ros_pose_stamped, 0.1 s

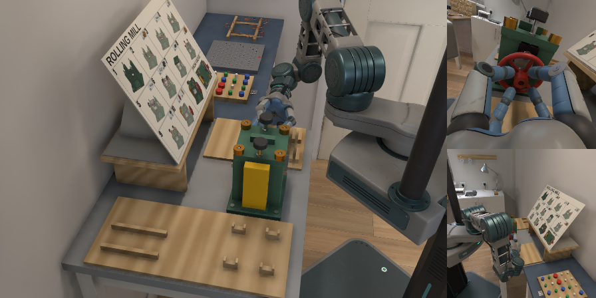R 331 229 79, -61 78 -14, 74 49 -46, 42, tips 0 -30 157, 30 0 157, 0 31 158, -30 0 157. Base. Camera -390 921 849, 62 -46 -63, -60 -80 0
pose: {position: {x: 0.3311, y: 0.2295, z: 0.0787}, orientation: {x: -0.484, y: -0.579, z: -0.138, w: 0.642}}
gripper: {position: 0.0423}
thumb: {thumb_x: 0.0000, thumb_y: -0.0305, thumb_z: 0.1573}
index: {index_x: 0.0305, index_y: 0.0000, index_z: 0.1570}
middle: {middle_x: 0.0000, middle_y: 0.0308, middle_z: 0.1576}
ring: {ring_x: -0.0304, ring_y: 0.0000, ring_z: 0.1571}
base: {forward: 0.0000, left: 0.0000, turn_left: 0.000}

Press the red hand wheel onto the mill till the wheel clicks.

pose: {position: {x: 0.3369, y: 0.2139, z: 0.1036}, orientation: {x: -0.484, y: -0.579, z: -0.138, w: 0.642}}
gripper: {position: 0.0426}
index: {index_x: 0.0303, index_y: 0.0000, index_z: 0.1570}
middle: {middle_x: 0.0000, middle_y: 0.0309, middle_z: 0.1576}
ring: {ring_x: -0.0310, ring_y: 0.0000, ring_z: 0.1572}
